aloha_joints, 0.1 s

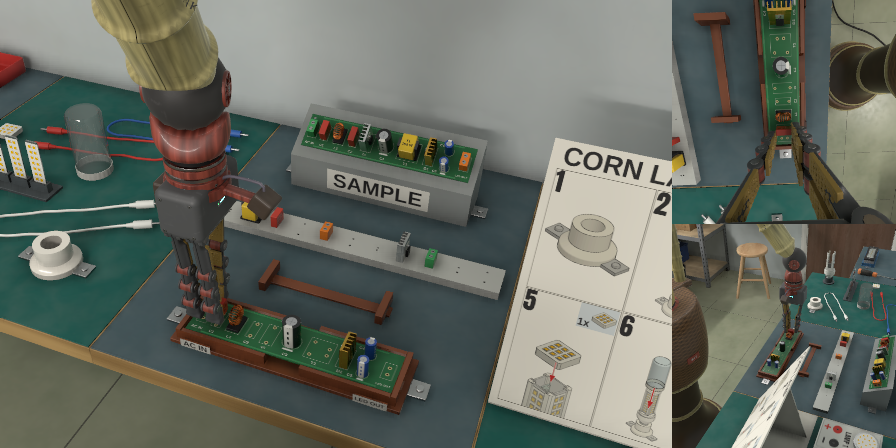R joints -30 16 34 96 0 34 -73, 489 265 914, 0 0 -100, -98 -22 0, 23. Torso joints 251. Camera 54 -182 1520, 66 41 -63, 55 -84 2
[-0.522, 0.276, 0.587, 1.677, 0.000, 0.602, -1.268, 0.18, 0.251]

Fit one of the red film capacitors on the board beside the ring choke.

[-0.523, 0.279, 0.590, 1.677, 0.000, 0.596, -1.267, 0.15, 0.251]
